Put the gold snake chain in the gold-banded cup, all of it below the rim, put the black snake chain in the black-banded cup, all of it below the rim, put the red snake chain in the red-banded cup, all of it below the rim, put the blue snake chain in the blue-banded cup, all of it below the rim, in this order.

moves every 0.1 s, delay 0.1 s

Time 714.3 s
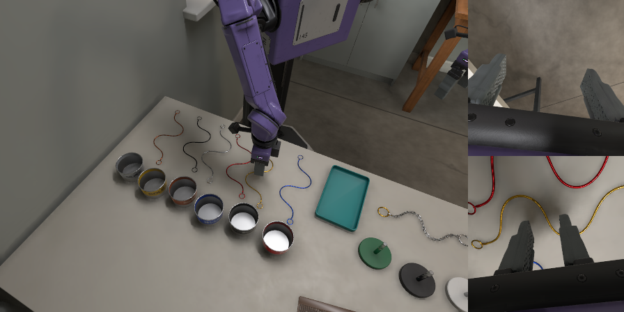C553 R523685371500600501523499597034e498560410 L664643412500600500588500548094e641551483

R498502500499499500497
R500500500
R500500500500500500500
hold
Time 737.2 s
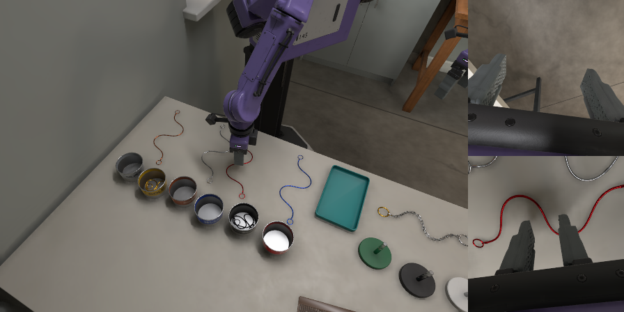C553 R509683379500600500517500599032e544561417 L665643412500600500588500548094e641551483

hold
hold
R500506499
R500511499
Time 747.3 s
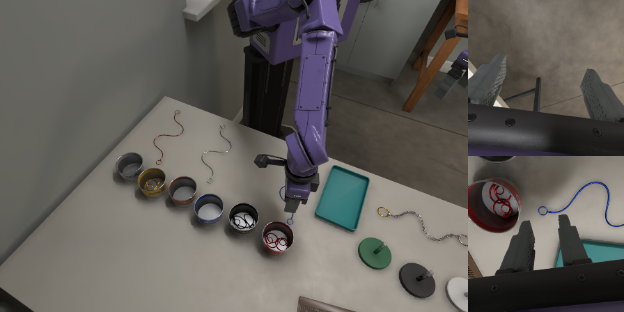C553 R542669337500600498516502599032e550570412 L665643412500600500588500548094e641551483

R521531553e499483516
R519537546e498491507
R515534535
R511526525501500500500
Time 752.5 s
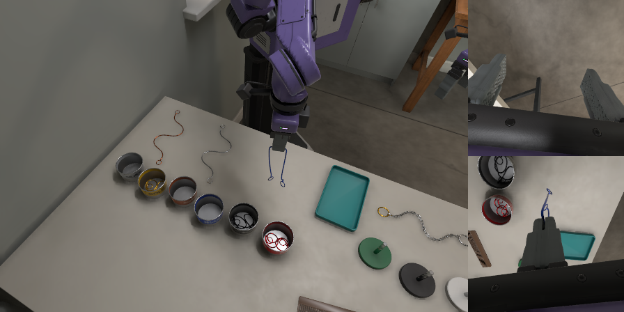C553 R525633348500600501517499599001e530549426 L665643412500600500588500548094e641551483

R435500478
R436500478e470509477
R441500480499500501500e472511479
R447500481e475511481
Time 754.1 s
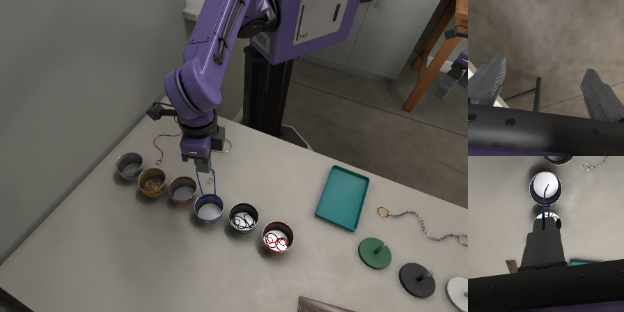C553 R488633335500600500517500599001e512556413 L664643412500600500588500548094e641551483

hold
hold
hold
R500505500
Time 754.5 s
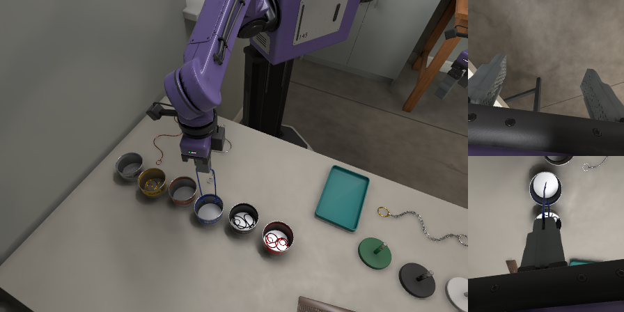C553 R488633335500600500517500599001e512556413 L665643412500600500588500548094e641551483

R500512500
R500527500
R500540499
R500553499
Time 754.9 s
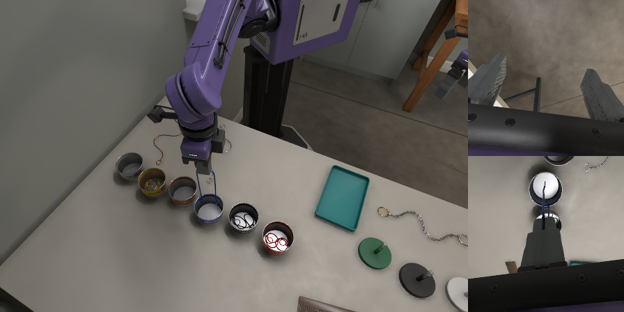C553 R488637335500600500517500599001e512557411 L665643412500600500588500548094e641551483

R500560499e501518481
R501563499e502521479
R500565500e501524478
R500565500e499526478
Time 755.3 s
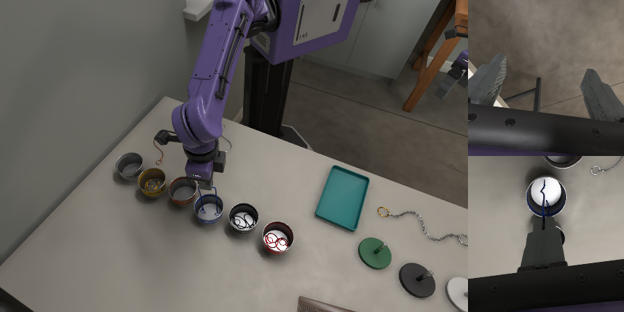C553 R488655335500600500517500599001e512563405 L664643412500600500588500548094e641551483

R500564501e498527478
R500558501e497526480
R500550500e497524483
R500538500e497519488
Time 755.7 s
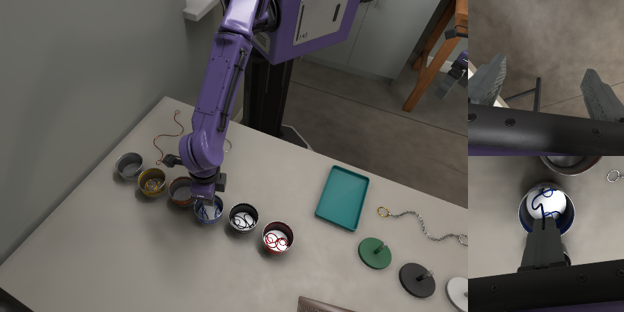C553 R488675335500600501517500599001e511572398 L664643412500600500588500548094e641551483

R500526500e498514492
R500514501e499508495
hold
R500502500
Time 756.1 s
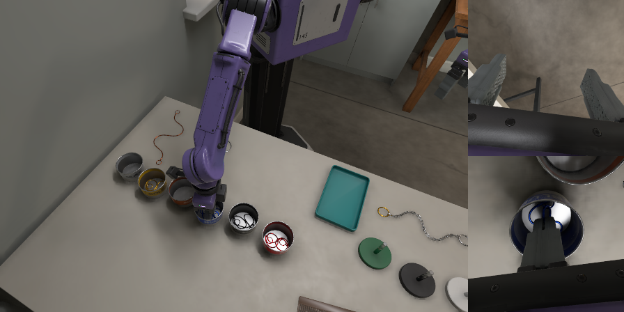C553 R488683335500600500517500599001e510575396 L664643412500600500588500548094e641551483

hold
hold
hold
R500500500500500500517
hold
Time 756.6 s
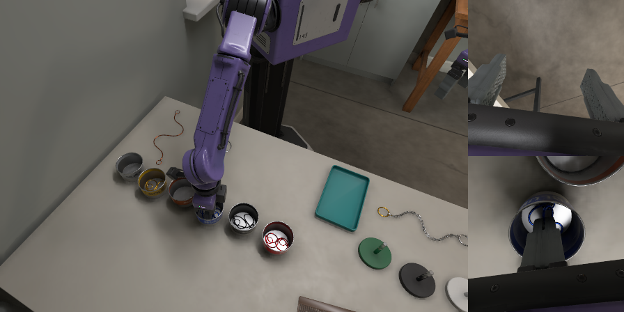C553 R488684335500600500517500599001e510575396 L665643412500600500588500548094e641551483

hold
hold
R500498500
R500490500
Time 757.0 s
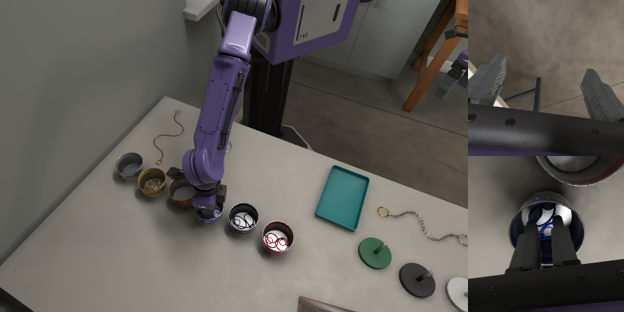C553 R488684335500600500517500599018e510575396 L665643412500600500588500548094e641551483

R500479500
R501464501
R501451501
R500442501
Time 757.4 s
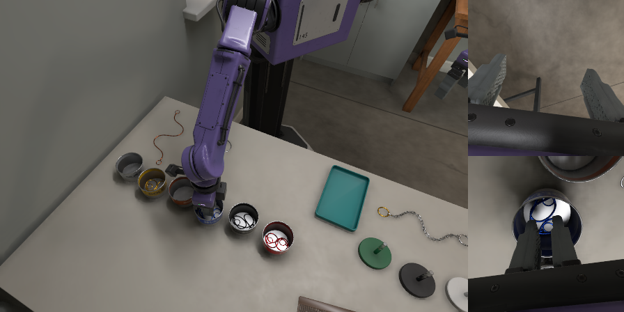C553 R488677335500600500517500599018e511570399 L664643412500600500588500548094e641551483

R500439500e504473521
R499442500e504477520
R500448500e504481517
R499459500
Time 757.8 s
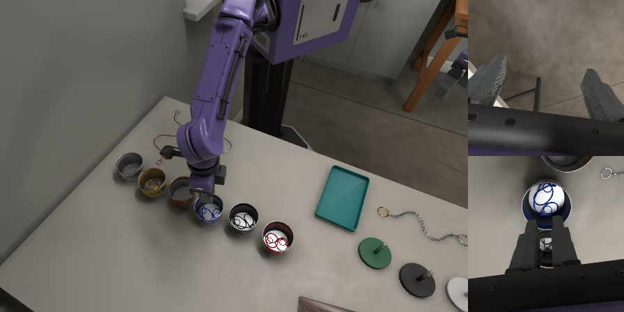C553 R488659335500600500517501599018e512563405 L665643412500600500588500548094e641551483

R500471500
R500484501
hold
hold
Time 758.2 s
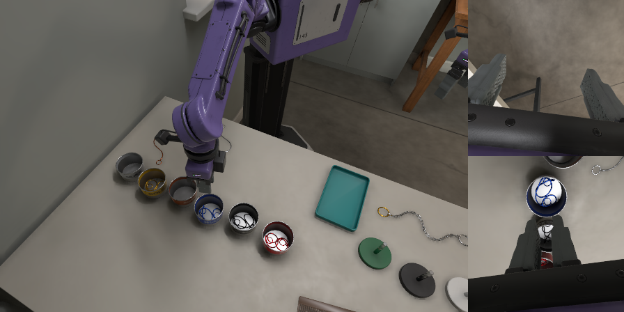C553 R488650335500600500517500599018e512560408 L665643412500600500588500548094e641551483

R500499500
hold
hold
hold
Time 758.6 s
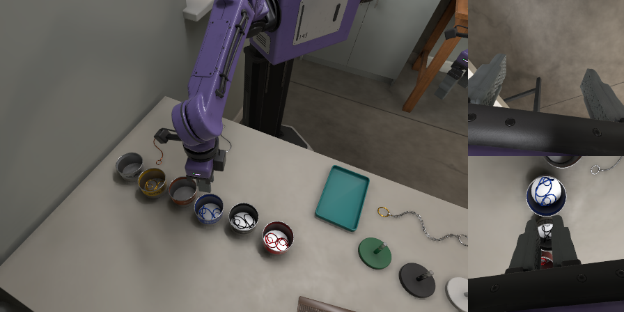C553 R488649335500600500517500599018e512560408 L665643412500600500588500548094e641551483

hold
hold
hold
hold
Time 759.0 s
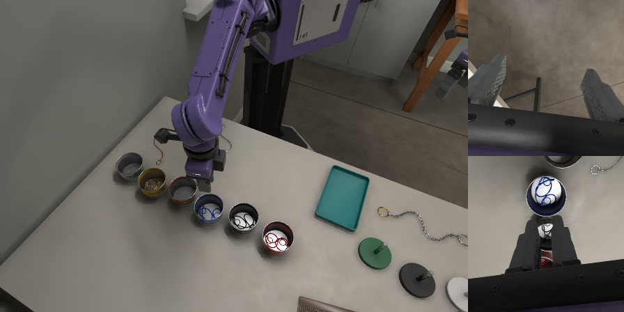C553 R488649335500600500517500599018e512560408 L665643412500600500588500548094e641551483

done
